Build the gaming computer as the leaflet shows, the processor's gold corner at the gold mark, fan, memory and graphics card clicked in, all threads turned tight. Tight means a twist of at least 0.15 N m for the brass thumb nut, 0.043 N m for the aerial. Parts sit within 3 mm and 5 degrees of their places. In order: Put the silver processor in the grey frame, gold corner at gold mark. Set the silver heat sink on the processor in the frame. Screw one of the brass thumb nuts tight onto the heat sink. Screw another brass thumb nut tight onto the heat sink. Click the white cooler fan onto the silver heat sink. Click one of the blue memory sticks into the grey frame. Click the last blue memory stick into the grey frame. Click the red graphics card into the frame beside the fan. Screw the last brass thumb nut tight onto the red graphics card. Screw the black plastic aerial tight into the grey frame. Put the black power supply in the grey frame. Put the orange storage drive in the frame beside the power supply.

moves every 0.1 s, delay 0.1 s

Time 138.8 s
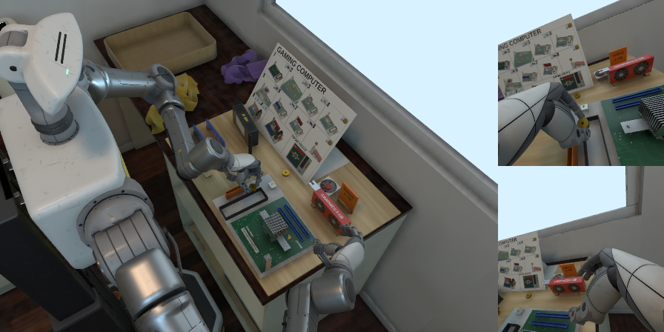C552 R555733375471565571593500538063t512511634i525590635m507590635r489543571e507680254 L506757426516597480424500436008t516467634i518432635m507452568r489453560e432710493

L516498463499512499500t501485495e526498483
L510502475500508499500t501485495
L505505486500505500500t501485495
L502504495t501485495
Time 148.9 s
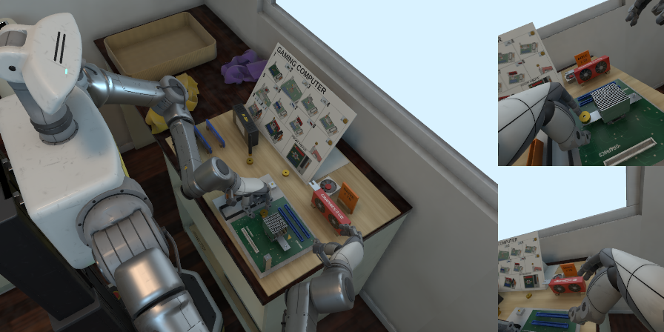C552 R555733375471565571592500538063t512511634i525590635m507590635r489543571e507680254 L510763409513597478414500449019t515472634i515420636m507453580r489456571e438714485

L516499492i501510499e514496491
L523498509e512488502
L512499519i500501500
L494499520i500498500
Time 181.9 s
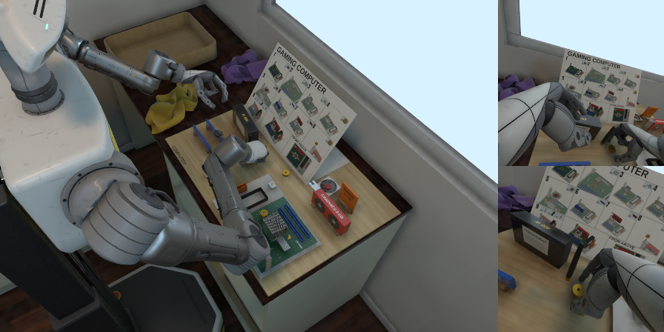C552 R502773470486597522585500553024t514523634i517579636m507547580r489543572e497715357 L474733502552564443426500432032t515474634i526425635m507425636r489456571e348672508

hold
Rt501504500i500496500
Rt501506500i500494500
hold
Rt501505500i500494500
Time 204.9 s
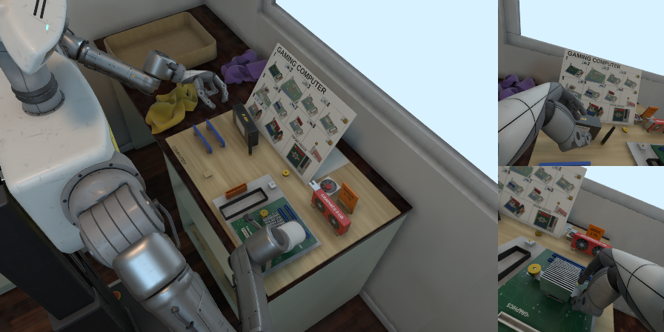C552 R524763387487597522586500551013t515531634i517573635m507547580r489543571e505696275 L475733503552564443426500433032t515474634i526425635m507425636r489456571e348672508

R511500480e501487487
R510501479t500498500i499497499e500487487
R516500492i499494499e506491498
R522499508i500494499e514497512
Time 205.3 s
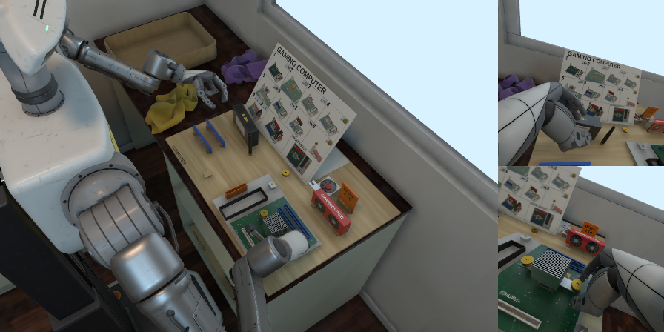C552 R529763379487597522586500551016t515529634i516575636m507547580r489543571e505691271 L475733502552564443426500432032t515474634i526425635m507425636r489456571e348672508

R511499515i500499500e511505516
R494500517e503511514
R487498520e500514516
R491496521t501507500e503511517
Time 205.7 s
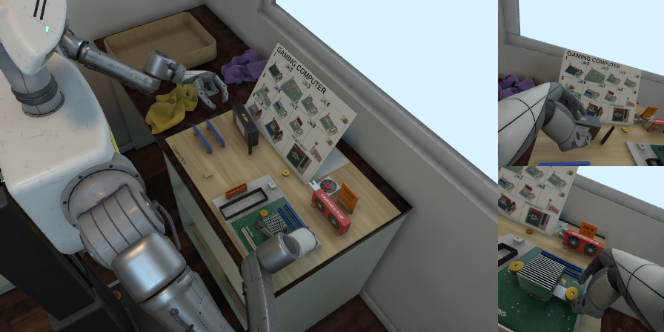C552 R531764385487597522586500551022t514521635i516572635m507547580r489543571e508694276 L475733502552564443426500433032t515474634i526425635m507425636r489456571e348672508

R496488511500496499500t502510499
R498480499500492499500t502509499
R498476489500487500500t501505499
R497478485500484501500t500499500
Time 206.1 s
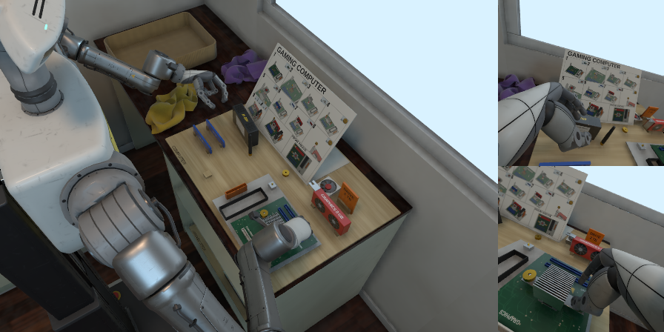C552 R529758389486597521582499557013t515531634i516573635m507547580r489543571e512688276 L475733503552564443426500432032t515474634i526425635m507425636r489456571e348672508

R498482487500485500500
R498487490501489500500t500497500
Rt500498500
R499497498500498501500
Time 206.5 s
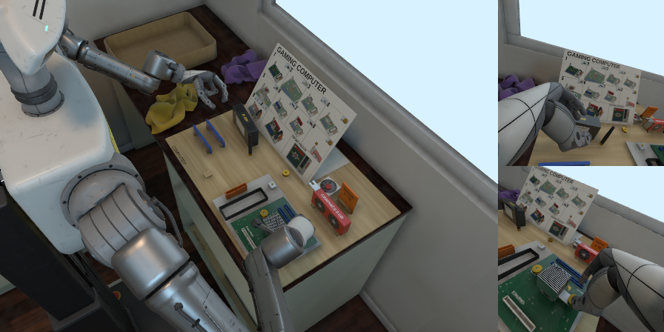C552 R529751384483597519570499571014t515529634i516573635m507547580r489543571e516678271 L475733502552564443426500432032t515474634i526425635m507425636r489456571e348672508

R499499499
hold
hold
hold
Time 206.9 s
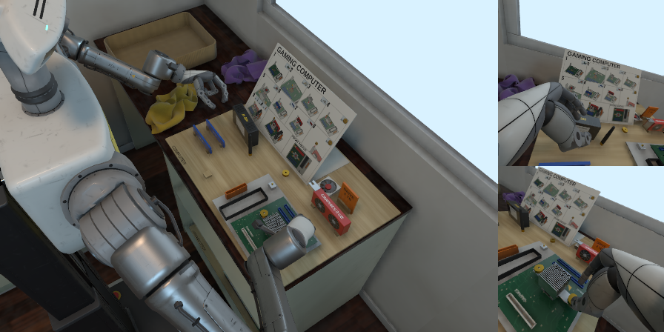C552 R529751384482597518569500572015t515528634i516573635m507547580r489543571e517678271 L475733502552564443426500432032t515474634i526425635m507425636r489456571e348672508

hold
hold
R499500500
hold
R499500500
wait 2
Ri500501500
Rt499496502i500506502m500500505
Rt497484502i501518502m499505523
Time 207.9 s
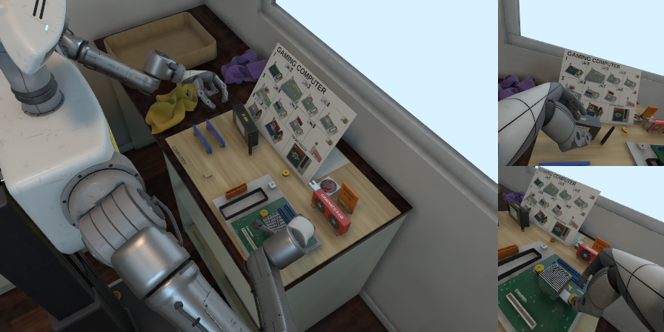C552 R529751384482597518569500572016t515528634i516573635m507547580r489543571e517678272 L475733502552564443426500432032t515474634i526425635m507425636r489456571e348672508

Rt495472501i504529501m498528546
Rt495469498i508530498m498555546
Rt497478497i507520497m500553528
Ri505509497m502538507
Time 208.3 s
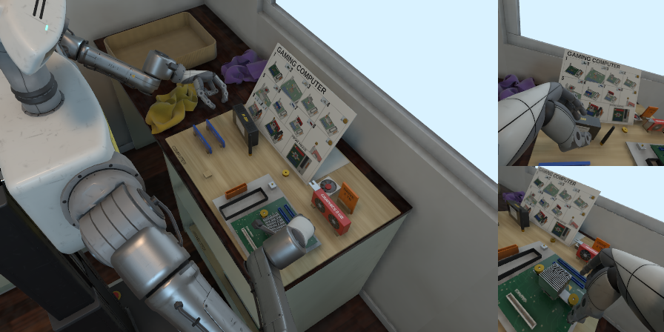C552 R529751384482597518569500572084t510497635i522607636m504587633r489543571e517678272 L475733502552564443426500432032t515474634i526425635m507425636r489456571e348672508

Ri502503499
hold
Rt500502500i500496501m501497500
Rt501506501i500491501m501492501
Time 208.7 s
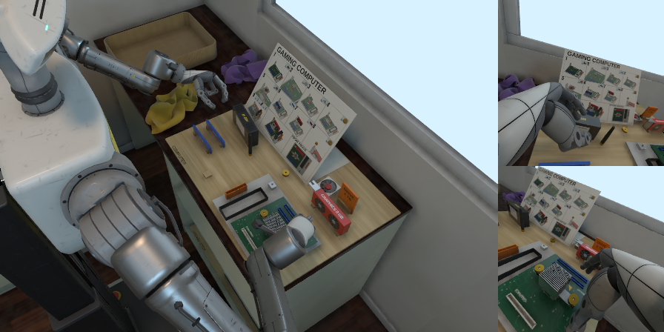C552 R529751384482597518569500572104t509491633i525612635m506612635r489543571e517678272 L475733502552564443426500432032t515474634i526425635m507425636r489456571e348672508

Rt501508500i500489500m500490500
Rt502509500i500490500m500490500
Rt502510500i500491500m500490500
Rt502510500i500490500m500489500
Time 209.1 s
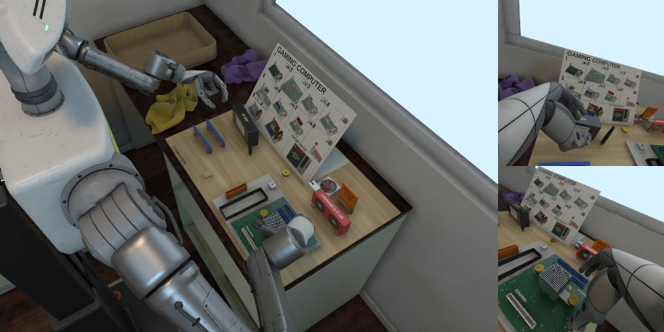C552 R529751384482597518569500572082t511501634i525598636m507600635r489543571e517678272 L475733502552564443426500432032t515474634i526425635m507425636r489456571e348672508

Rt502510500i500490500m500489500
Rt502511500i500489500m500489500
Rt502511500i500489500m500489500
Rt502510500i500489500m500489500
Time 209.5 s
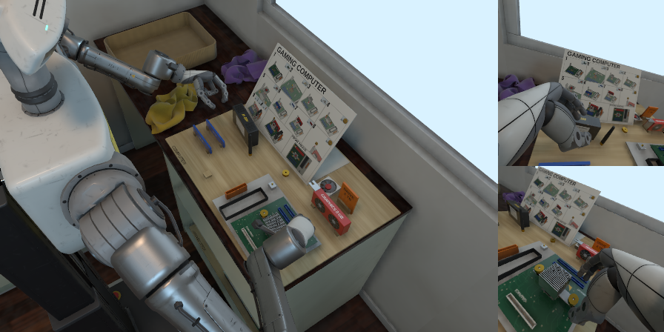C552 R529751384482597518569500572054t513514634i525585636m507585635r489543571e517678272 L475733502552564443426500432032t515474634i526425635m507425636r489456571e348672508

Rt501509500i500495500m500495500
Rt500502500i500497500m500497500
Rt500502500
Ri500498500m500498500
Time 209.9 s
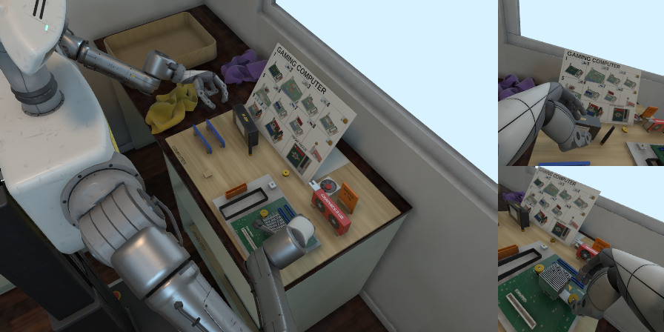C552 R529751384482597518569500572037t514523634i525576636m507577635r489543571e517678272 L475733502552564443426500432032t515474634i526425635m507425636r489456571e348672508

Rt500507499i500496499m500496499r500500499
Rt500502500i501500500m500499500r500500501
R499501499i500501500m500501500r500500501
R499506499
R500512499i500501500
